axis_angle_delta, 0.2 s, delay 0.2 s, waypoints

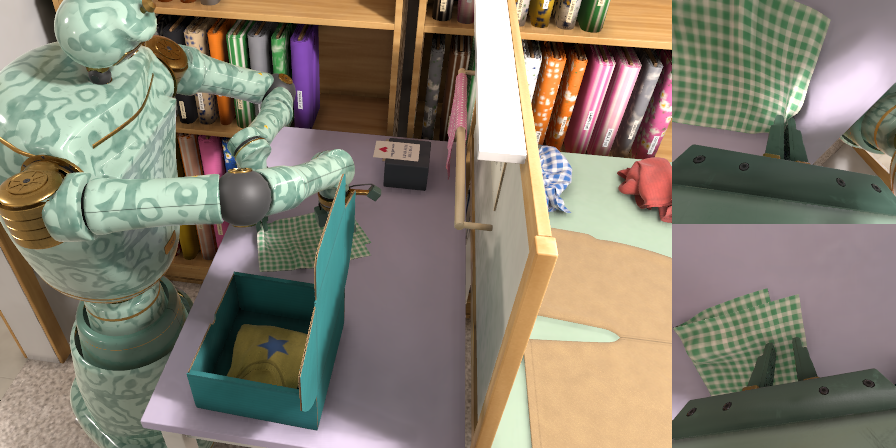R 515 93 28, 8 4 -100, 49 -87 1, 25. L 324 127 22, 6 -5 -100, -93 -38 -3, 4. Base. Camera 663 -865 944, -12 74 -66, 99 16 0

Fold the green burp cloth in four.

right position: 0.1 -2.0 -0.5; rotation: 0.17 0.42 -0.89 2.4; gripper: 3.3
left position: 0.0 0.0 0.0; gripper: 0.1
base: -0.1 -0.1 0.0
